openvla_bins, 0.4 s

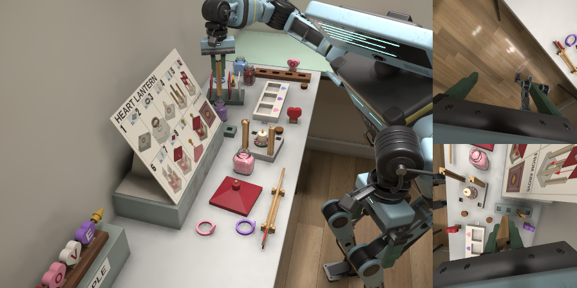R 8 -244 1357, 4 86 50, -100 6 -3, 18. L 300 180 766, 3 79 61, -22 -59 77, 110. Base. Camera 889, -3 -79 -61

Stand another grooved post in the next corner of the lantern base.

196 156 113 123 58 73 0 128 128 128 128 128 128 255 128 128 128
